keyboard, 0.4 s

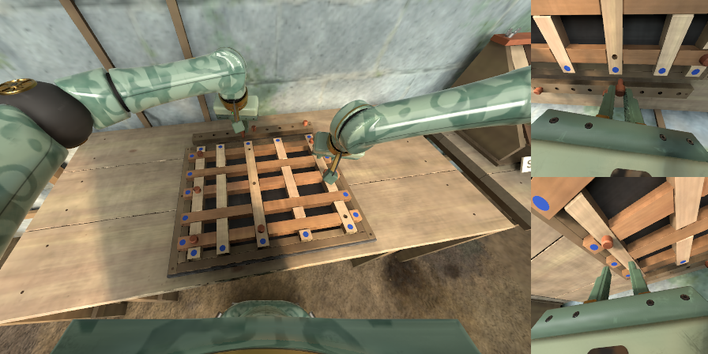R 180 384 356, 8 87 49, -99 0 16, 31. L -74 364 457, 2 95 32, -100 0 7, 17. Base. Head 0 54. Camera 454, 0 81 59, 100 0 0

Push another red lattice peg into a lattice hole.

R> a12 w95 q12 L> d25 f3 s102 q9 x17
